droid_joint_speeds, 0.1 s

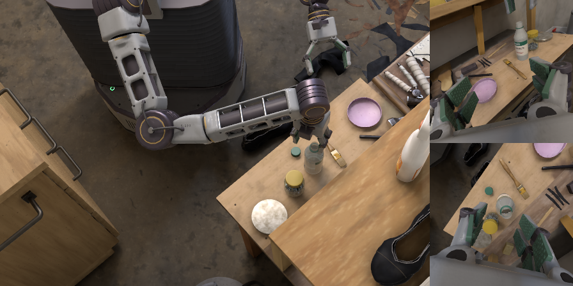R joints 31 61 -19 92 -115 105 123, 552 -509 620, 0 0 -100, 93 -36 0, 61. L joints 63 12 -90 73 -65 15 -52, 601 -248 557, 22 -90 -37, -97 -24 1, 100. Torso joints 27. Camera 536 -1173 2081, -15 40 -90, 99 9 -13

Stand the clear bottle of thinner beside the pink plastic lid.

[0.08, -0.01, -0.10, -0.07, 0.03, -0.04, -0.12, 0.46, 0.00, 0.01, -0.01, 0.01, 0.00, -0.01, 0.01, 0.11, 0.001]
